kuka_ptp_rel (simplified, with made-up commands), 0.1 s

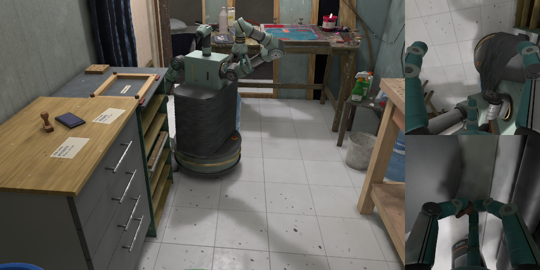R joints 4 32 -103 25 -65 -12 -91, 86 -488 23, 15 -18 -97, -12 -98 16, 14, tips 0 -17 146, 9 5 143, -15 11 146. L joints 165 57 -118 103 -117 163 -73, 271 360 963, 0 0 -100, 68 -74 0, 142, tips 0 82 147, 71 -41 147, -71 -41 147. Torso joints 16. Base. Camera 1998 1038 1599, -76 -41 -51, -46 89 -2

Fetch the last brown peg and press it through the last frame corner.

R: PTP_REL {A1 0.39, A2 1.86, A3 0.36, A4 4.47, A5 7.81, A6 -1.91, A7 -7.80}
R: GRIP(0.0)
